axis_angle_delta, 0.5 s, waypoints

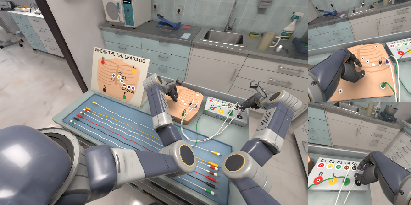R 747 -178 107, 15 36 -92, 95 -30 3, 4, tips 15 33 124, 16 61 125, 6 44 74, -10 41 66, -21 39 59. L 641 164 112, 15 -41 -90, -97 -23 -5, 4, tips 16 -32 124, 16 -60 125, 6 -44 74, -10 -40 66, -22 -39 59. Base. Camera 108 36 617, 63 31 -71, 45 -90 0

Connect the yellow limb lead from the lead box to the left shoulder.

right position: -8.0 2.3 1.1; rotation: -0.95 0.18 0.24 14.3; gripper: 0.4; thumb: 0.0 0.0 0.1; index: 0.0 0.0 0.1; middle: 0.0 0.0 0.0; ring: 0.0 0.0 -0.1; little: 0.0 0.0 0.0
left position: -5.5 10.8 0.7; rotation: 0.97 0.17 -0.18 13.8; gripper: 0.0; thumb: 0.0 -0.6 -0.1; index: 0.0 0.6 -0.1; middle: 0.0 0.0 -0.2; ring: 0.0 0.0 -0.2; little: 0.0 -0.1 -0.1
base: 0.0 0.0 0.0
